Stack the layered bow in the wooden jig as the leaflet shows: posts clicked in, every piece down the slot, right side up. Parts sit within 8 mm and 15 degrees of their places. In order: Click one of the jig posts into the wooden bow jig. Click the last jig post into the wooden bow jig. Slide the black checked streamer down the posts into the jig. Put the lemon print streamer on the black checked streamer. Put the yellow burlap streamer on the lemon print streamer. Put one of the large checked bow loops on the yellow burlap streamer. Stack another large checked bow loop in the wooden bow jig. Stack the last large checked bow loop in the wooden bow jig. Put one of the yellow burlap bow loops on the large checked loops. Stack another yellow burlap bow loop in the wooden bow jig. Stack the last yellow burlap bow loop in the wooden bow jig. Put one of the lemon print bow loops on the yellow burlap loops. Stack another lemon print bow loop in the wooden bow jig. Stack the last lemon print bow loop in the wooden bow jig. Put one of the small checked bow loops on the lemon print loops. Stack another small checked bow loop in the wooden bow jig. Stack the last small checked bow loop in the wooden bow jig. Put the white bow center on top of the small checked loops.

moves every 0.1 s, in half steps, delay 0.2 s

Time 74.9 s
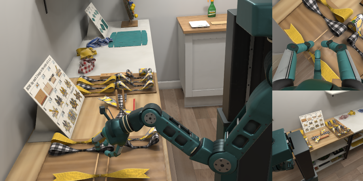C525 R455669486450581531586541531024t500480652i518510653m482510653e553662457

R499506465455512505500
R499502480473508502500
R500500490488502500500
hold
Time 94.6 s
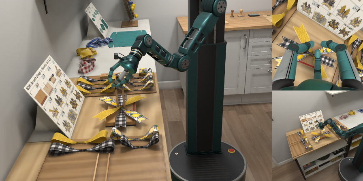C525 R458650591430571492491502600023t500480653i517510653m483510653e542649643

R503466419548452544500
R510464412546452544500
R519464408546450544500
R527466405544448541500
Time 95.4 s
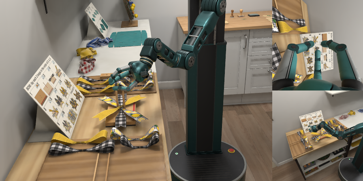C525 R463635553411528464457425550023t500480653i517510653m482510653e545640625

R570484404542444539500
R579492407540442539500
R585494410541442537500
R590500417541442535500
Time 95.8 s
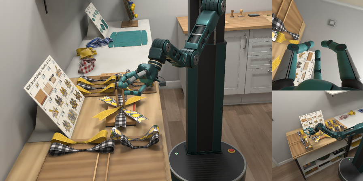C525 R477631531425519437470405507023t500480653i517510653m482510653e549635617

R595504424539442534500
R600510433539442534500
R605514437541440535500
R610516446541440535500
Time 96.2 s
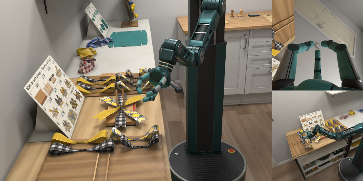C525 R497632514451524416501404472023t500480653i517510653m482510653e554630610

R610520457539438532500
R610522467539438532500
R609526477539438532500
R607526486542438531500
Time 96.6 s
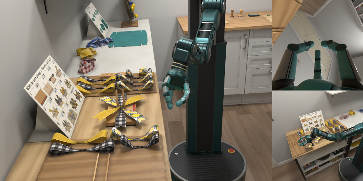C525 R521636503483542411540420455023t500480653i517510653m482510653e560625603

R604526496542438531500
R600524508540438531500
R595524515542438529500
R590520522542438529500
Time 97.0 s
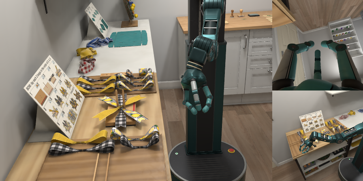C525 R545642501508566425576447462023t500480653i517510653m482510653e568619597

R584516529542438529500
R577512538542438527500
R568506541542438527500
R562502546544436527500
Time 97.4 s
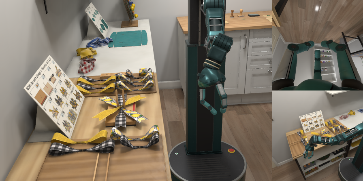C525 R564647507519588456596474490023t500480653i517510653m482510653e577614593

R557498547544438527500
R547492548543442525500
R538488542537448522500
R526486530528462517500
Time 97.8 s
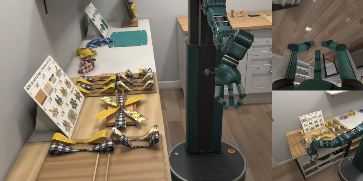C525 R576648518512599494595490529023t500480653i517510653m482510653e587608590

R513492520517478511500
R505496509507490505500
hold
hold
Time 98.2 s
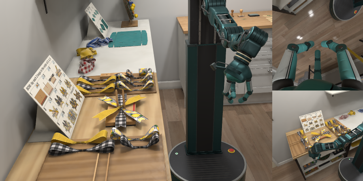C525 R581645525500599513587493550023t500480653i517510653m482510653e593604589

hold
B500500498
B500500494
B500500487
B500500479
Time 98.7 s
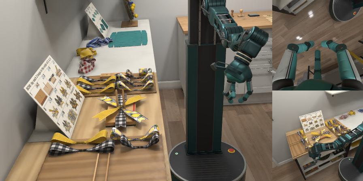C525 R580645525500599514586493550023t500480653i517510653m482510653e593604589

R496500501 B500500472
B500500466
B500500460
B500500453
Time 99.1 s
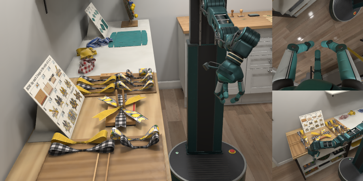C525 R571645526500599514589493545023t500480653i517510653m482510653e588604589

R498500500500502500500 B500500447
B500500442
B500500438
B500500433
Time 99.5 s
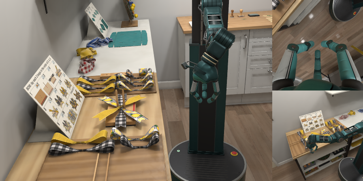C525 R549646530502599513594493532023t500480653i517510653m482510653e573604591

B500500428
B500500424
B500500421
B500500419
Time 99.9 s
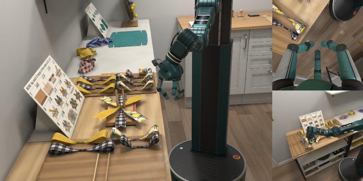C525 R517646541505599513599493513023t500480653i517510653m482510653e554604596

R500500502 B500500416
B500500415
B500500413
B500500413
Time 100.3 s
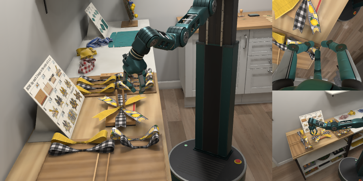C525 R483646563508599511599493489023t500480653i517510653m482510653e532604607

R500498500 B500500413
B500500414
B500500415
B500500418
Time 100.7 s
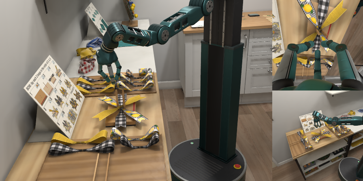C525 R454646594511599509593493464023t500480653i517510653m482510653e512604625

B500500420
B500500422
B500500426
B500500431
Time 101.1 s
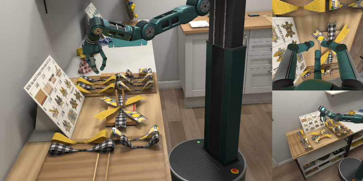C525 R434645631512599506582493443023t500480653i517510653m482510653e498604646

B500500435
B500500439
R500500498 B500500445
B500500451
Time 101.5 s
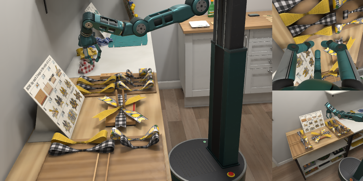C525 R424645665513599503568493427023t500480653i517510653m482510653e490604667

B500500458
B500500463
R500500498 B500500470
B500500476
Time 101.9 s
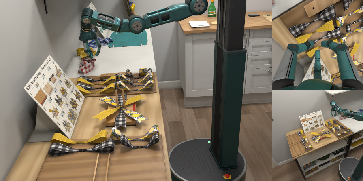C525 R422645689514599501556493418023t500480653i517510653m482510653e487604682

R500500498 B500500484
R501500496 B500500491
hold
hold
